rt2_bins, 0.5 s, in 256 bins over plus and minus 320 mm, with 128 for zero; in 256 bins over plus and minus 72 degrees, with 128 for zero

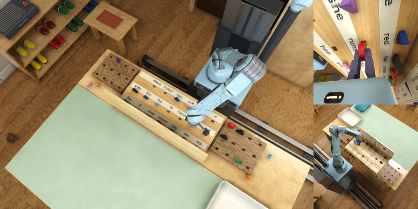R 472 48 47, -1 -1 -100, 100 1 -1, 11. Base. Camera 863 173 1342, -27 -26 -93, -57 82 -6

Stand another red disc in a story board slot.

0 128 128 123 128 128 128 255 128 128 128
